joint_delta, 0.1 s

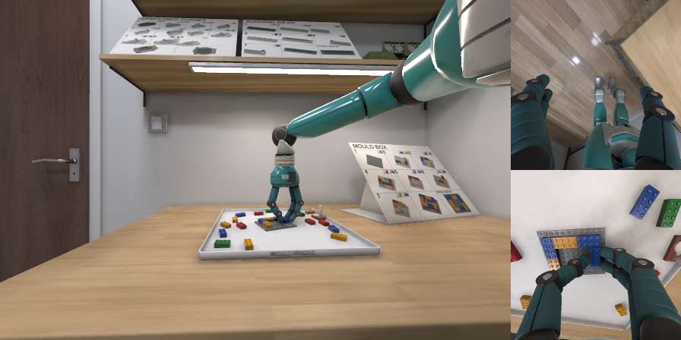R joints 111 106 -98 103 102 -73 131, 443 -484 26, -1 -1 -100, -40 -92 1, 12, tips 0 -16 146, 12 13 147, -12 14 147. L joints 138 69 -84 103 -63 95 -26, 470 156 219, 0 0 -100, 0 -100 0, 126, tips 0 75 145, 12 -74 147, -12 -74 147. Torso joints 384. Base. Head -46 0. Camera 158 -64 161, 70 -72 0, -72 -70 0

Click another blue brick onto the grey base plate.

R501500502502500498503488t500505498i500496499m500498499 B500500500 E501500
